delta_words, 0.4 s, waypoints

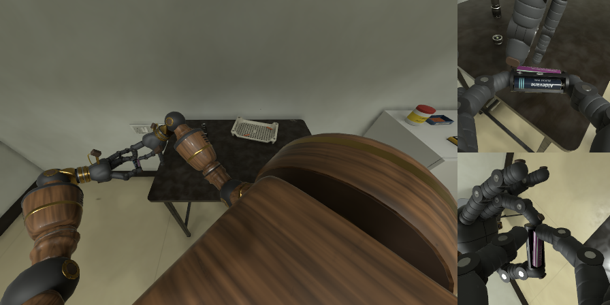R -378 503 437, -76 62 -20, 52 76 39, 7, tips 0 -15 143, 23 101 131, 0 9 148, -23 101 130. L -391 521 408, 76 34 55, 58 0 -81, 49, tips 0 39 145, 23 -77 145, 0 -28 146, -23 -77 145. Camera 671, 0 74 68, 100 0 0

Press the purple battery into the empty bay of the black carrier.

R left 2 down 4 near 4 tipnear 1 ccw 1 tipright 1 close 7t500512493i500497503m500473484r500497503 L left 2 up 3 away 2 ccw 1 close 15t500471493i500500500m500530489r500500500
